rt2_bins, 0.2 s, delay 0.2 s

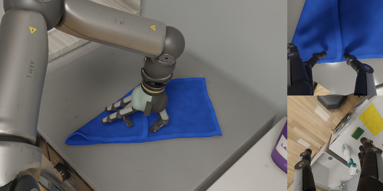R 551 21 1183, 0 0 -100, 0 100 0, 126, tips 0 -75 145, 23 74 147, 0 74 147, -23 74 147. L 280 662 879, -13 2 -99, 98 -12 -13, 46, tips 0 32 145, 23 -100 132, 0 -31 147, -23 -102 129. Camera 258 -8 1656, 2 71 -70, 100 2 5

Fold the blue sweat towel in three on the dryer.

0 128 128 128 128 128 128 0 128 128 128 128 128 128 128 128 128 128 128 128 127 128 128 128 128 128 161 128 128 128 128 128 128 128 128 128 128 128 128
